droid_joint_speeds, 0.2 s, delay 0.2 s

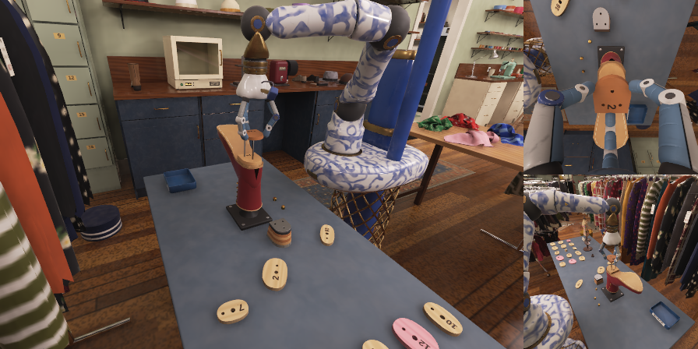R joints -64 44 -84 93 44 83 5, 506 91 1046, 1 0 -100, 88 -48 1, 57, tips 0 -34 147, 33 19 146, -32 18 147. Torso joints 507. Base. Camera 803 688 1257, -43 -78 -46, -88 47 4

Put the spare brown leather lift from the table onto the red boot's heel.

[-0.01, 0.07, -0.02, 0.04, 0.07, -0.02, -0.05, 0.70, 0.000, 0.000, 0.000, 0.000, 0.000, 0.000, 0.000, 0.000, 0.000, 0.004, 0.000, 0.000, 0.00]
